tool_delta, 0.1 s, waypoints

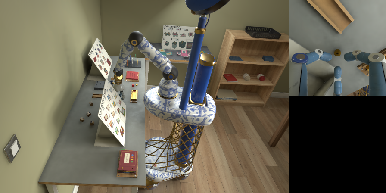R -144 1020 1362, 1 100 -1, 97 -1 25, 32, tips 0 -24 133, 21 12 133, -21 12 132. Base. Camera 1060, 4 59 81, 100 -7 0

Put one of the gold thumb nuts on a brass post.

R500500515500500494496t500500499i498499499m501499499 B500500500
